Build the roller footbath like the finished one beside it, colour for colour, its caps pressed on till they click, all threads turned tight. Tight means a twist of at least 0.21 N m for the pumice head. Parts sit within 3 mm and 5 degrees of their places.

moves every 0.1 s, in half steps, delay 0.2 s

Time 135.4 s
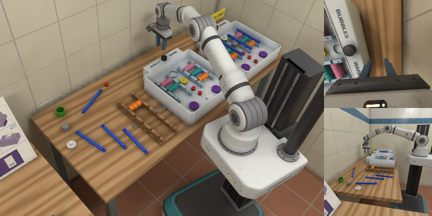C549 R520787614500600500437500577037e554698533

B506500504
B516500510
B527500519
B536501528
R495500498 B543501536
B549501541
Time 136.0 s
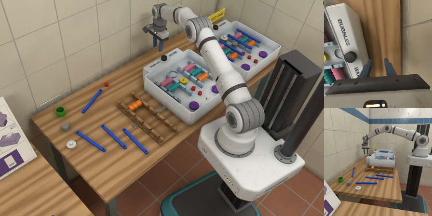C549 R513787609500600500436500577037e548697529

B552501546
B553502549
R499500498 B550502550
B544502547
B536502543
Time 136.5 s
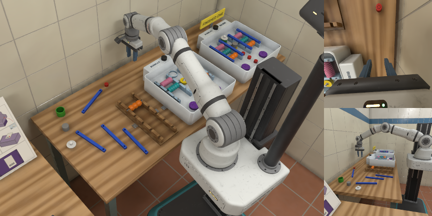C549 R477787586500600500429500571037e520698510

B526502536
B516503526
R504500503
R505500504
hold
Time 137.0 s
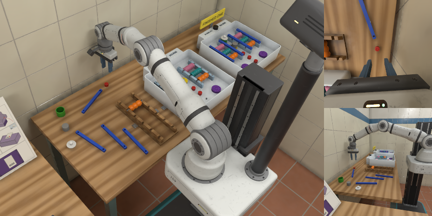C549 R449787565500600500423500564037e499697493

hold
hold
R500500500
hold
hold
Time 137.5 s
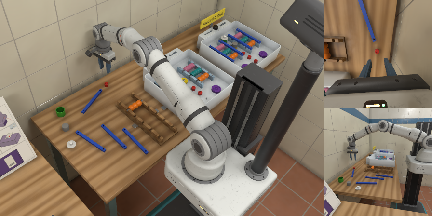C549 R448787564500600500422500563037e498698493

hold
hold
R504500498 B500500500
R505506497
R505534497
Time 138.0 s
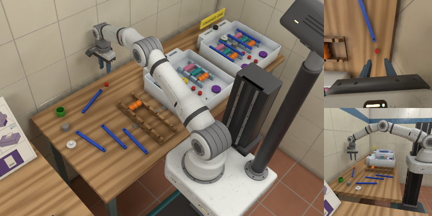C549 R448787564500600500422500563037e498698493

R503564501
R501574502
R500562500
R501542497
R500524500
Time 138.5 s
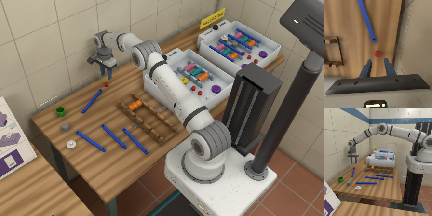C549 R449800564500600500422500563037e498703494

R500512500
R500506500
R500504500
hold
hold
